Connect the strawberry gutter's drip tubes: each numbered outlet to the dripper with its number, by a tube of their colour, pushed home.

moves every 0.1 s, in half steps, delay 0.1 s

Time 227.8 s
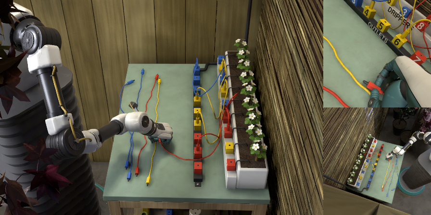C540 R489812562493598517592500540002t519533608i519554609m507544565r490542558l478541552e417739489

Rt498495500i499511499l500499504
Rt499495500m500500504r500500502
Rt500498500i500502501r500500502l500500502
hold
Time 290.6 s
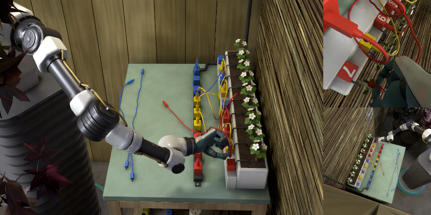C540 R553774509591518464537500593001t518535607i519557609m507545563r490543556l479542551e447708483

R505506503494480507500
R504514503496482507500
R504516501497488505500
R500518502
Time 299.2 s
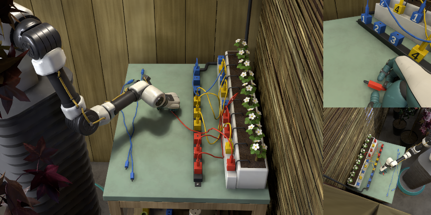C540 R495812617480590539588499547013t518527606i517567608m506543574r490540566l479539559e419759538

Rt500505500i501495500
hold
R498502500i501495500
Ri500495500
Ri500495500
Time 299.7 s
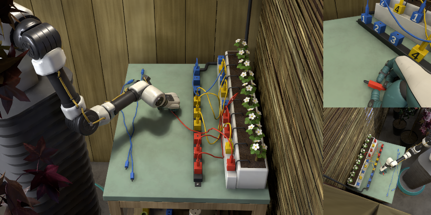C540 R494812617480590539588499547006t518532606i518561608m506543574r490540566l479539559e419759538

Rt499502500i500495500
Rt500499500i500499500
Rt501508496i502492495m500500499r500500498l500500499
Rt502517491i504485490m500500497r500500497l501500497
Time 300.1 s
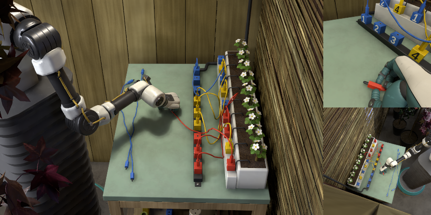C540 R495812617480590539588499547004t518532606i518558608m506543574r490540566l479539559e419759538

Rt502522488i504481487m500500497r500500497
Rm500500497r500500497l501501497
R498496500t502522487i504481488m500500497r500500497
R498490500m500500497r500500497l500500498
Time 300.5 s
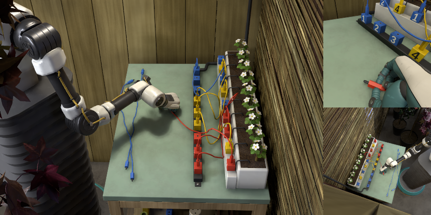C540 R494813617480590539588500547001t518534606i519556606m506543570r490540562l479540556e419759538

R501480496m500500497r500500497l500500498
R504468493t502518489i503484490m500500497l500500498
R508454483500498500500t501513492i502488493m500500497r500501497l500501498
R511448478t501510494i501491496m500500497l500501498
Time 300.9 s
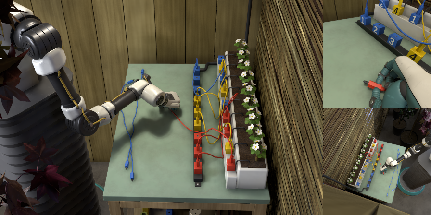C540 R495809616480590539588500547000t518535606i519556607m506543566r490540559l479540553e421758535

R511454476m500500497r500501498l500501498
R508468483m500501498
R502482492
R500490500m500501500r499501499l500501500
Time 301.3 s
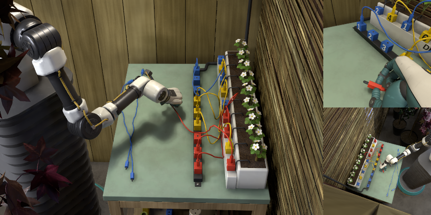C540 R497801611479590539588500548002t518534606i518557608m506544563r491541557l478541551e424757529

hold
hold
hold
hold
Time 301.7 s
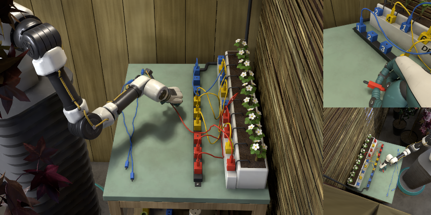C540 R497801611479590539588500548002t518534606i518557608m506545563r490542556l478542551e424757529

R498498500
R500500498
hold
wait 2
R499480496493498493500
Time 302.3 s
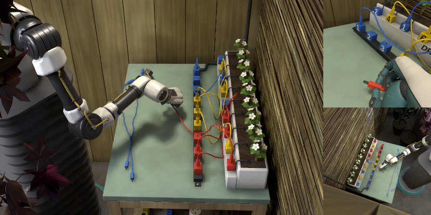C540 R497801611479590539588500548002t518534606i518557608m506545563r490542556l478542551e424757529

R502460488485496485500
R505430475473490472500
R508414459463486464500t501511494i502489494r500501500
R514406442455484458500t502514492i503487492
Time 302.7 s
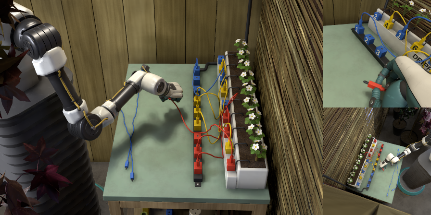C540 R499790606493597522584493553002t518534606i518557608m506545563r490542556l478542551e424756527

R518414430454486458500t502516491i503485491
R522420421454484456500t502518489i504484489
R524430413456484456500t502520487i504482487
R529442406454484456500t502522486i504480485
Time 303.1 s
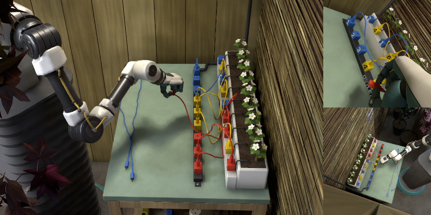C540 R505774589522597493575488565001t519535606i518557608m506545563r490543556l478542551e427753518

R532454402454484456500i505480485
R536472403454484456500
R540492406454484456500t502519487i504482487
R544522413454486456500t502517489i504483489
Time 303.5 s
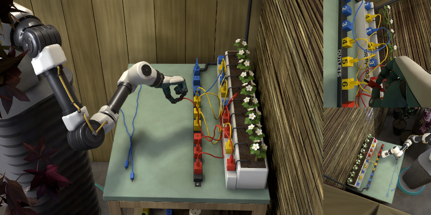C540 R513768568552580469564488576001t519535606i518557608m506545563r490543556l478542551e430741499

R546546424456486456500t501515490i503485490m500501499
R542570443455486458500t501517489i504484489
R536580464457486461500t501521486i504481486
R526574483466488467500i505480485
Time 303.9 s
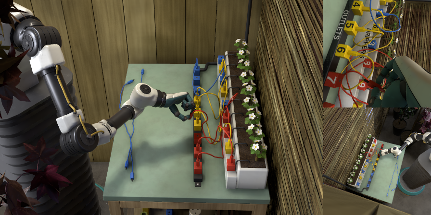C540 R523779555574550455554496584002t519535606i518557608m506546562r490543556l478542551e424743497

R516556493476490477500i505480485m500500501
R508530500486494487500
hold
hold
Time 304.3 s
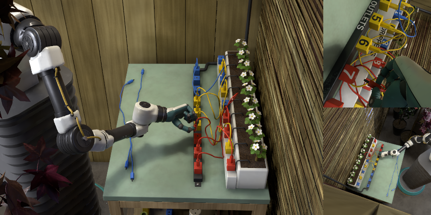C540 R526786554581535453550500587002t519535606i518557608m506546563r490543556l478542551e421747501

hold
hold
hold
hold
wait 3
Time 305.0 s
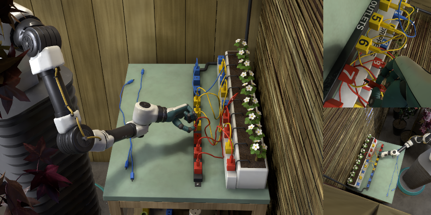C540 R526786554581536453550500587002t519535606i518557608m506546563r490543556l478542551e421747501

hold
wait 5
R502500502495500497500
R505504503487498491500
R509510504484498489500
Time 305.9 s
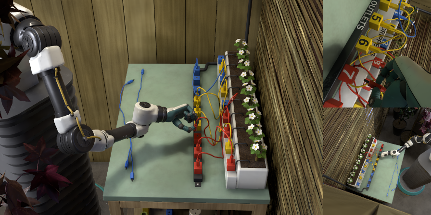C540 R526786554582533453550501587002t519535606i518557608m506546563r490543556l478542551e421747502

R509516504486498489500
R505518503491500494500
R500520502
R499516504
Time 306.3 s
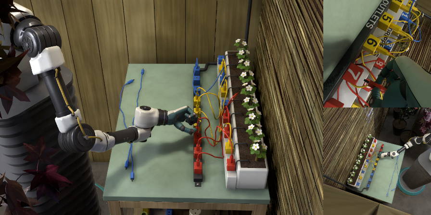C540 R527790554584524451549506587002t519535606i518557608m506546563r490543556l478542551e421749506

R499514504
R500508502
R498508500
hold
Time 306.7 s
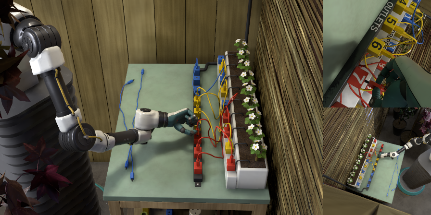C540 R528792555584524451549505587001t518535606i518557608m506546563r490543556l478542551e421750507

hold
hold
R496504499
hold
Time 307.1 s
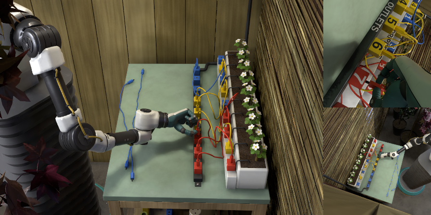C540 R528792555584524451549505587001t517535606i518557608m506546563r490543556l478542551e421750507

hold
R496506499
R496508499502500500500
R496512497506500501500
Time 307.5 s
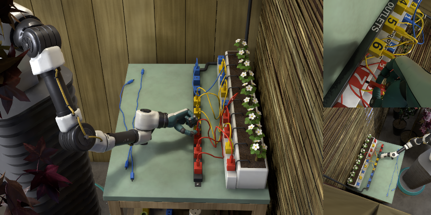C540 R528792555584524451549505587001t517535606i518557608m506546563r490543556l478542551e421750507

R496516497508500502500
R497520495508500502500
R497524495508500502500
R497522495505500503500t505520487i505479483
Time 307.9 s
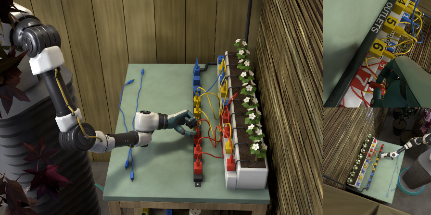C540 R528794554584526453549500587001t515536605i518557609m506546563r490543556l478542551e422750507

R497522495
hold
hold
hold
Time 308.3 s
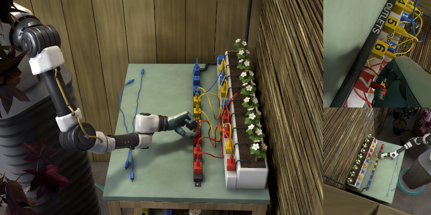C540 R528795554584528453549499587001t514536605i518558609m506546563r490543556l478542551e422750507

R496510497t503511494i502488492
R498504500t499500500i500499500
R498500502t500498500i500502500
R495494503t500495501i499504500
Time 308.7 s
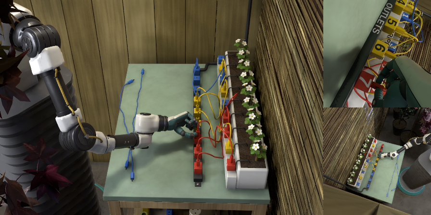C540 R527796554584528453549499587002t513535605i518559609m506546563r490543556l478542551e422750507

R488486508t501491500i499510499m500499503r500499502l500499501
R474478515500500498500t502493502m500499505r500498504l501498505
R460468526504502499500t503497500i500504499m500500506r500499503l500499503
R452458533508506500500m500500506r500499506l501498503
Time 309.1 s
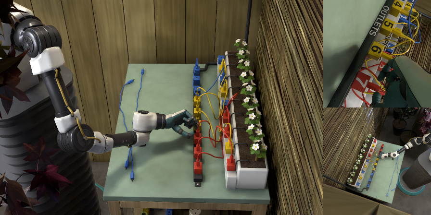C540 R523792557584529453549498587015t515527606i517568608m506545568r490541560l478540555e418750506

R459454532518514502500t502500500i500499500m500499505l501498503
R470460527526522503500m500499504r500499505
R486470520526522501500r500500502l500500502
R493482513520516502500r500500502l500500502
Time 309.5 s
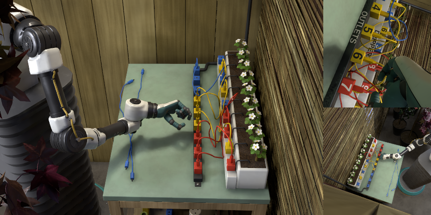C540 R517785562577537449559486579014t517527606i517567608m506544573r490540565l479539558e413754510

R499492506512508500500m500500501r500500501
R500496502
hold
hold
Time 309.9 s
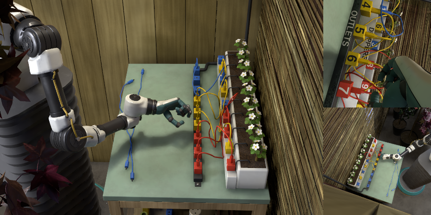C540 R516785562575540448562482576014t517527606i517567608m506544574r490540566l479539559e412754511

hold
B499502504
B496508515
B491517532
B487525549
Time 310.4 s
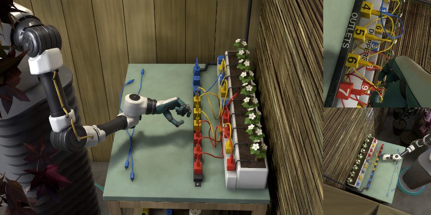C540 R515785566577541450560483578014t517527606i517567608m506544574r490540566l479539559e411754514

B483532561
B480537570
B479538573
B480536571
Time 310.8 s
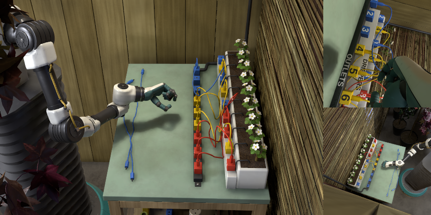C540 R498785597584540464545482587014t517527606i517567608m506544574r490540566l479539559e405754528

B482533565
B485528554
B489520540
B494511522
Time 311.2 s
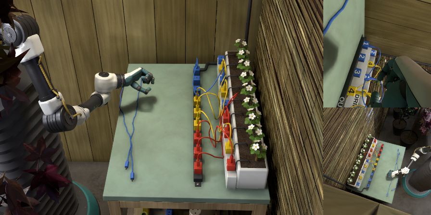C540 R477784622589540479530482594014t517527606i517567608m506544574r490540566l479539559e399754537

hold
hold
hold
hold
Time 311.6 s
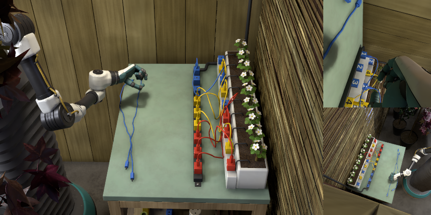C540 R475785625590540482527482595014t517527606i517567608m506544574r490540566l479539559e399754538

hold
hold
hold
hold
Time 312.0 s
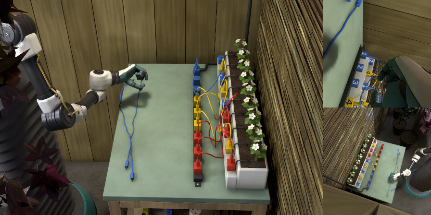C540 R474785625590540482527482595014t517527606i517567608m506544574r490540566l479539559e398754538

hold
R499498504505506503500
R497498508514512507500
R499500512525522513500
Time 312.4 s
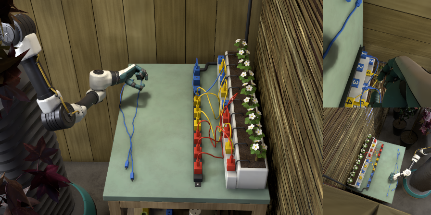C540 R474785626589542480530481593014t517527606i517567608m506544574r490540566l479539559e398755540

R501504513534532518500
R501504516538538522500
R499506516540538523500
R497506518541538521500
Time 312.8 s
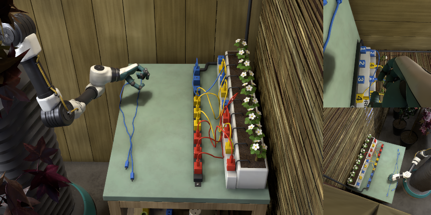C540 R474786628577558474552465578014t517527606i517567608m506544574r490540566l479539559e395758549

R495508518541540521500
R492508519541540521500
R488510521541540521500
R486508524540542520500
